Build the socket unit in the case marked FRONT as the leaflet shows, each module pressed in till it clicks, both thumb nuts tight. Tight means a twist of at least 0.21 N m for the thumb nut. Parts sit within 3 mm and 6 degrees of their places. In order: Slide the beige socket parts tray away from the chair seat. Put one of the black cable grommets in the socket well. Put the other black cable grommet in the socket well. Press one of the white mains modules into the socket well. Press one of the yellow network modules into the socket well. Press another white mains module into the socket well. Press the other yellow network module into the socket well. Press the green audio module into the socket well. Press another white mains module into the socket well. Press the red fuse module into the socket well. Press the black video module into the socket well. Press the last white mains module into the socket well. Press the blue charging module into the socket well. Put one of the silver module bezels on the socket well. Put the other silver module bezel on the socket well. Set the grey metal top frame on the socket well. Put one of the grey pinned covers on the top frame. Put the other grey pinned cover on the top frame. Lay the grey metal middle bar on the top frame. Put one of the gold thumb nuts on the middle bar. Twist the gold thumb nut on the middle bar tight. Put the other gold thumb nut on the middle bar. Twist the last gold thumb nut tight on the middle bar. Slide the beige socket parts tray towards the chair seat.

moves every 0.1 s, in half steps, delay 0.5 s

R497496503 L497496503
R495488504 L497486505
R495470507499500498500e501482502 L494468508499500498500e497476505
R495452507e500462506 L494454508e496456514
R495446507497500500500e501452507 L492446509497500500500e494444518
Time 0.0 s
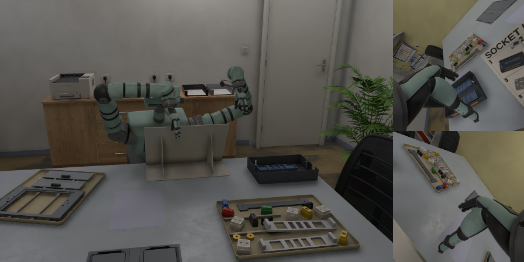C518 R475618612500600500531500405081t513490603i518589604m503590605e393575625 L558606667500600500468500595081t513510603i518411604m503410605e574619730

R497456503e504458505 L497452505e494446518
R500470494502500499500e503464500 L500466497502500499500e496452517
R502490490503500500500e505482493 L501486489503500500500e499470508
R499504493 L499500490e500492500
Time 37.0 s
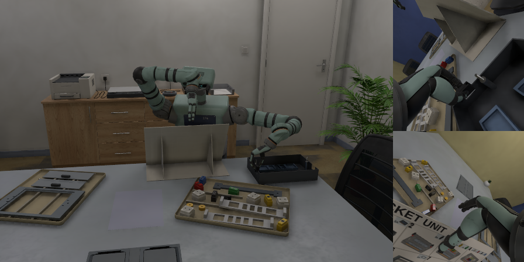C518 R496606635500600500486500401081t513490603i518589604m503590605e429563685 L574665618497600495600504509007t512471604i517451605m504451605e634631683

L500506503
L498506501t502485495i501511495m500506497
L498506504
hold
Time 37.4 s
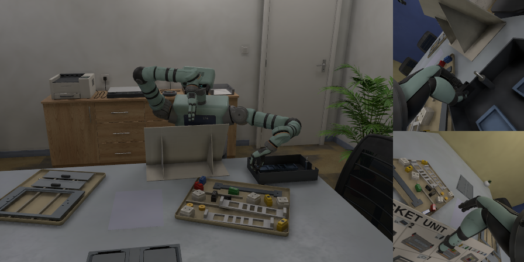C518 R496606635500600500486500401081t513490603i518589604m503590605e429563685 L574668617496600500599504509007t512471604i517451605m504451605e633633681

L500500503
Li499510496
hold
R500492503 Lt501488496i499508497m500505498
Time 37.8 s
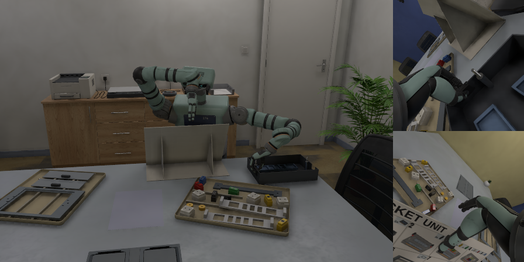C518 R496606635500600500486500401081t513490603i518589604m503590605e429563685 L574670617496600500599504509007t513471604i518451605m504451605e633634681

R500464503e502504493 Lt500495499i499503499m500502499
R498434501e505506490 L500498503t500501500i500499500m500499500
R497448503e505504493 Lt500501500i500499500m500499500
Lt500502500i500498500m500498500
Lt500502500i500498500m500498500
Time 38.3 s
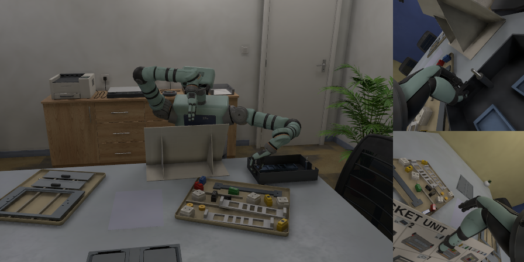C518 R496606635500600500486500401081t513490603i518589604m503590605e429563685 L574670617496600500599504510007t513471604i519452605m504452605e633634681

Lt500504500i500496500m500496500
Lt500503500
L498492504m500496500
L498468504i499498500
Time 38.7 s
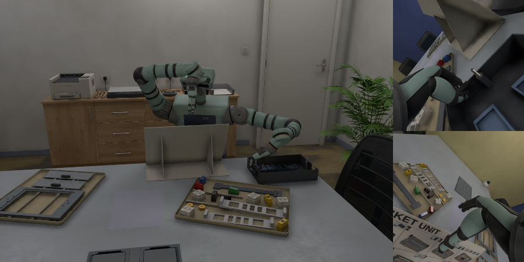C518 R496597635500600500486500401081t513490603i518589604m503590605e429563685 L574670617496600500599504509010t513473604i519450605m504450605e633634681

L497438500500498500500
L483430483500486500500t500501500
L468438462502472499500
L452460444502456499500
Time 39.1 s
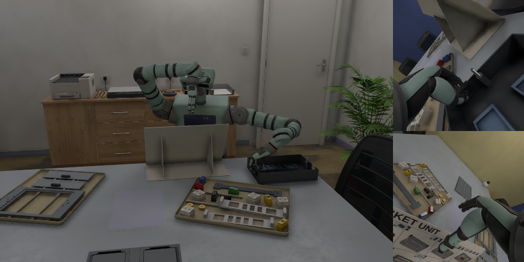C518 R496597635500600500486500401081t513490603i518589604m503590605e429563685 L574670617496600500599504509017t513476604i519446605m504446605e633634681

L440482430500444497500
L434494422499438498500
L432496421497436500500
L432496421497436500500
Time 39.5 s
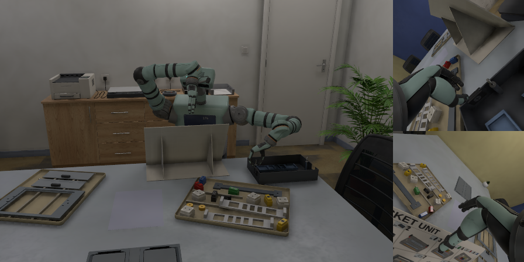C518 R496597636500600500486500401081t513490603i518589604m503590605e429563685 L572658615496600500598504517019t513476604i518445605m504444605e632629679

L431496419499436498500
L430496421499436498500
L431496422499436498500
L435498424497436497500
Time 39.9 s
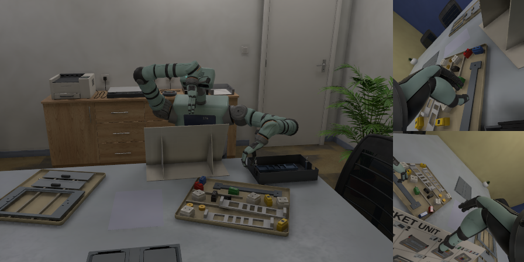C518 R496597635500600500486500401081t513490603i518589604m503590605e429563685 L559655599498600501583501556020t513477604i518445605m504444605e625629668

L439500429497438497500
L450508445496454498500
R500496503 L466516466496474498500
L483514483497488500500
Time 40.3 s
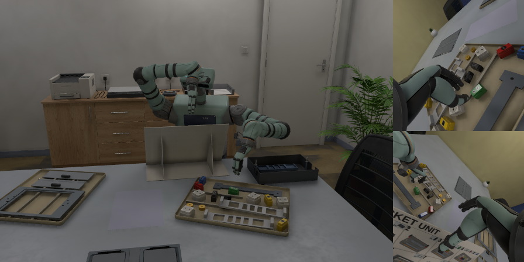C518 R496597635500600500486500401081t513490603i518589604m503590605e429563685 L544655581499600501548500588020t513477604i518445605m504444605e610629653

hold
hold
L500498503499500498500
hold
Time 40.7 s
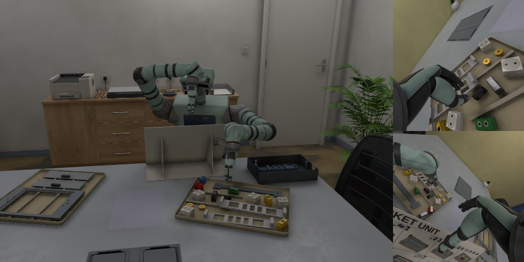C518 R496597635500600500486500401081t513490603i518589604m503590605e429563685 L533656567500600501512499599020t513477604i518445605m504444605e589627642

hold
R497496503
hold
R498496504
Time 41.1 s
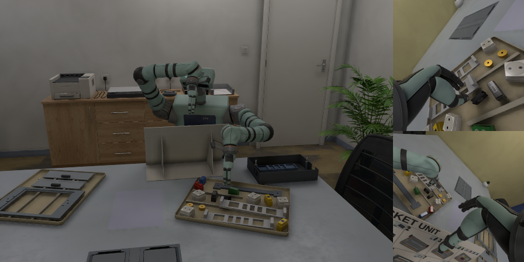C518 R496597635500600500486500401081t513490603i518589604m503590605e429563685 L532658565500600500508500600020t513477604i518445605m504444605e586628641

hold
hold
L500528503
L500556503
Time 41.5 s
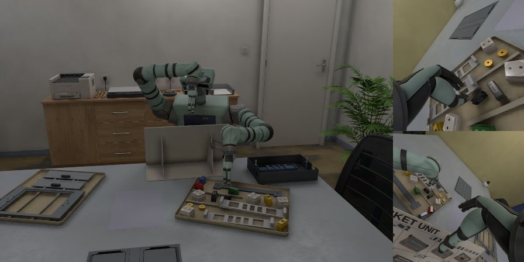C518 R496597635500600500486500401081t513490603i518589604m503590605e429563685 L531658565500600500508500600020t513477604i518445605m504444605e585628641

L500558503
L500550503500502500500
R500496503 L498540504
L498530504
L500516503
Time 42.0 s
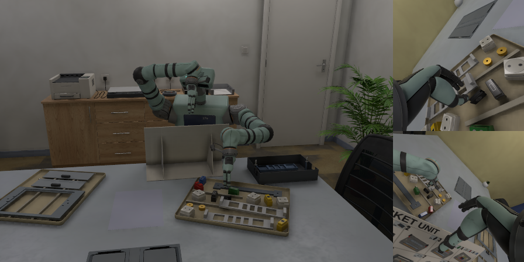C518 R496597636500600500486500401081t513490603i518589604m503590605e429563685 L532663565500600500508500600020t513477604i518445605m504444605e586629641

hold
hold
hold
L500496503t500496500i500504500m500505500
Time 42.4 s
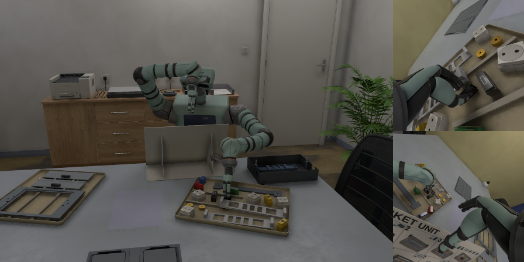C518 R496596635500600500486500401081t513490603i518589604m503590605e429563685 L531674565500600500509500600020t513477604i518445605m504444605e586635642

L500498503
Lt500496500i500504500m500505500
Lt500496500i500505500m500505500
Lm500505500
Lt500496500i500505500m500505500
Lt500498499i500502499m500501499
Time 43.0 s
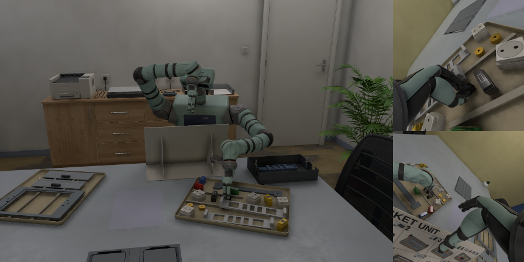C518 R496597635500600500486500401081t513490603i518589604m503590605e429563685 L532675565500600500509500600019t513477604i518445605m504445605e586637642

Lt501490497i500505498m500502498
Lt501484494i499509496m500504497
L500492503t502482493i499510496m500506497
L500464503
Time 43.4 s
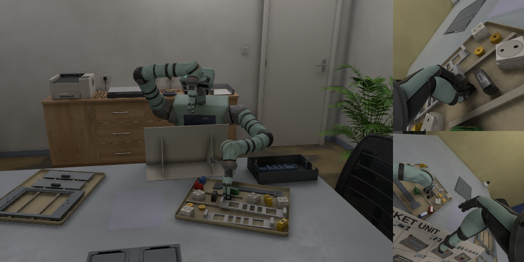C518 R496597635500600500486500401081t513490603i518589604m503590605e429563685 L532675565500600500509500600010t513473604i518450605m504451606e586637642

L501430504t502484494i499511496
L512404511500496500500
L527396519500490500500
L562424536500474500500
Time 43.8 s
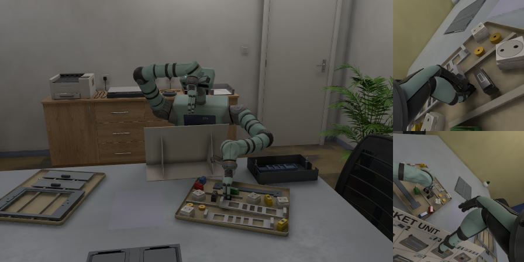C518 R496597635500600500486500401081t513490603i518589604m503590605e429563685 L532675565500600500509500600008t513472604i518451605m504451605e586637642

L594464554500456500500e572470528
L610488561502448499500
L613496561503448500500
L611498563503448500500
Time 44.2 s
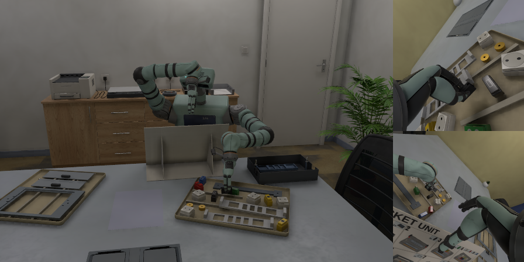C518 R496597635500600500486500401081t513490603i518589604m503590605e429563685 L533663566500600500508500600007t513471604i517451605m503451605e587631642

L610496564502448499500
L613496564503450497500
L613498564504450499500t501485494
L611498563503448500500
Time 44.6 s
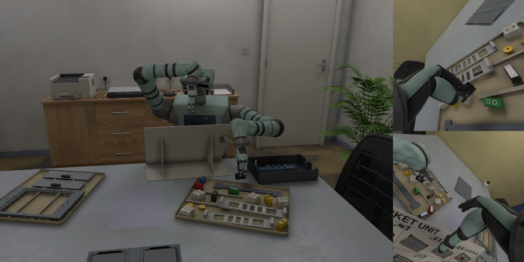C518 R496597636500600500486500401081t513490603i518589604m503590605e429563685 L551653576500600499480501598007t513471604i517451605m503451605e602623648

L611498563502448499500
L611498563502448499500
L611496563502448499500
L613498564503450500500
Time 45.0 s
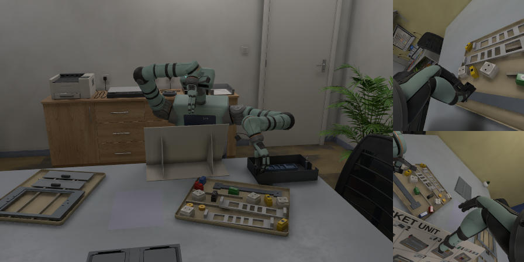C518 R496596635500600500486500401081t513490603i518589604m503590605e429563685 L575653589500600499445501584007t513471604i517451605m503451605e618617660

L613498564503450500500
L613496564502448499500
L610496564503448497500
L610500564502446499500
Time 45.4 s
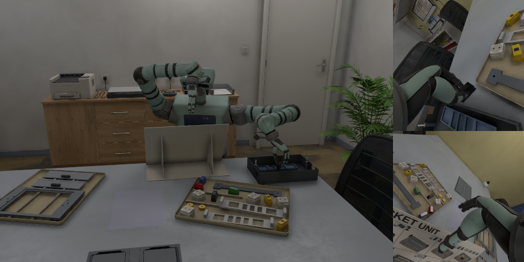C518 R496597635500600500486500401081t513490603i518589604m503590605e429563685 L600653602499600499418500557007t513471604i517451605m503451605e628611675

L603506559502448499500t500485495
L573524543502466499500
L539540524500484497500
L518528511
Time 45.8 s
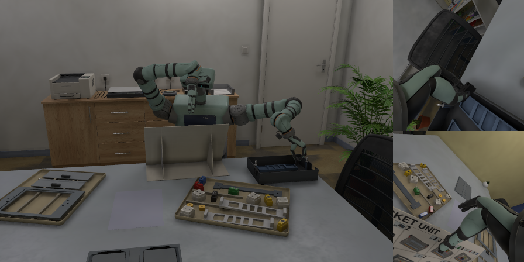C518 R496596636500600500486500401081t513490603i518589604m503590605e429563685 L625653615499600499403499522007t513471604i517451605m503451605e633604690

hold
hold
hold
L498498504495502497500
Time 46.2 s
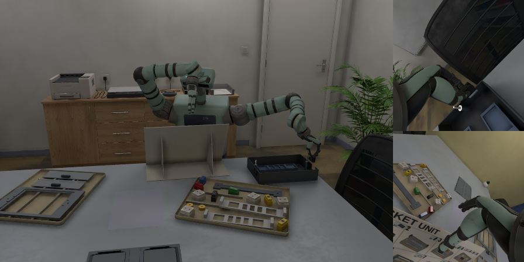C518 R496596636500600500486500401081t513490603i518589604m503590605e429563685 L645656626499600500401499489007t512471604i517451605m503451605e635601698

L500502506485502492500
L500502506482502492500
L497502505
L497502503
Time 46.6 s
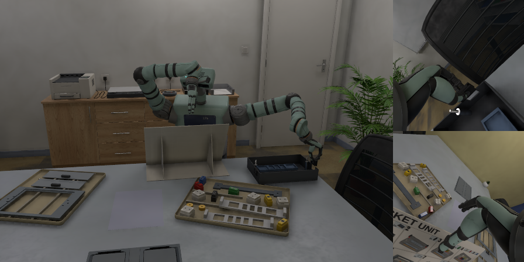C518 R496597635500600500486500401081t513490603i518589604m503590605e429563685 L648660628500600500401500486007t512471604i517452605m503451605e635601698

L500502500
L501502502
L498500504499500498500
L497498505
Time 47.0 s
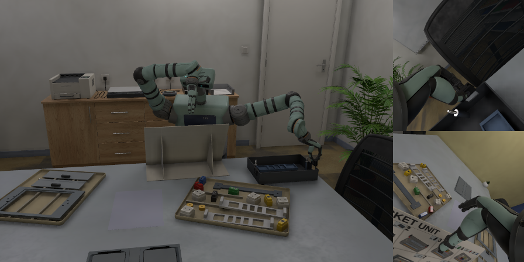C518 R496597635500600500486500401081t513490603i518589604m503590605e429563685 L648661628504600491401503487007t512471604i517452605m503451605e635599701

L497498505
L498500504
L500502503503500500500
L498504501507500502500
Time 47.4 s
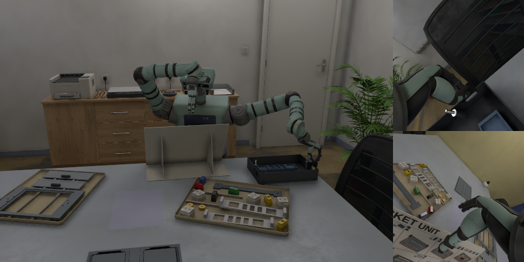C518 R496597635500600500486500401081t513490603i518589604m503590605e429563685 L648662628504599491401503488007t512471604i517452605m503451605e635600701

L499504498510500502500
L500506497511500501500
L499506498511500501500
L497506500508500501500
